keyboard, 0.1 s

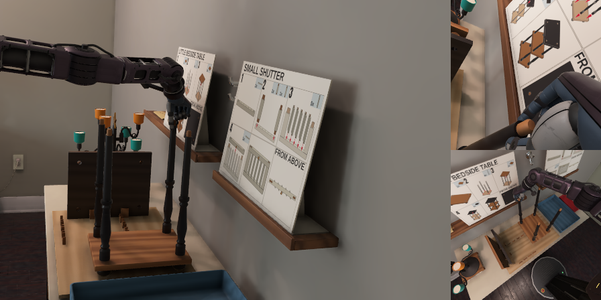R -134 294 1528, 0 100 0, 27 0 96, 9, tips 13 22 105, 13 52 106, 5 36 63, -8 33 55, -18 33 50. Base. Camera 707, 2 23 97, 100 -9 0

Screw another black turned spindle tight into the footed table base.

> x4 thumb 0 2 0
